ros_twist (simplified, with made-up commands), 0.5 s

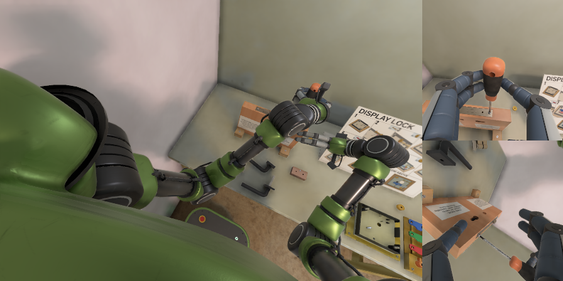R 548 -138 232, 6 91 -41, -47 39 79, 90, tips 0 -54 145, 12 53 147, -12 53 146. L 633 -86 368, 93 5 -36, 5 -100 -2, 25, tips 0 21 144, 12 -21 146, -12 -21 146. Base. Camera 92 29 825, 43 22 -88, 46 -89 0

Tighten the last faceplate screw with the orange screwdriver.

right_twist: {linear: {x: 0.000, y: -0.001, z: 0.000}, angular: {x: 0.00, y: 0.00, z: 0.00}}
right_gripper: {position: 0.089}
right_thumb: {thumb_x: 0.000, thumb_y: 0.000, thumb_z: 0.000}
right_index: {index_x: 0.000, index_y: 0.000, index_z: 0.000}
right_middle: {middle_x: 0.000, middle_y: 0.000, middle_z: 0.000}
left_twist: {linear: {x: 0.002, y: -0.008, z: 0.002}, angular: {x: -0.01, y: 0.00, z: 0.89}}
left_gripper: {position: 0.010}
left_thumb: {thumb_x: 0.000, thumb_y: 0.000, thumb_z: 0.000}
left_index: {index_x: 0.000, index_y: 0.000, index_z: 0.000}
left_middle: {middle_x: 0.000, middle_y: 0.000, middle_z: 0.000}
cmd_vel: {linear: {x: 0.000, y: 0.000}, angular: {z: 0.000}}
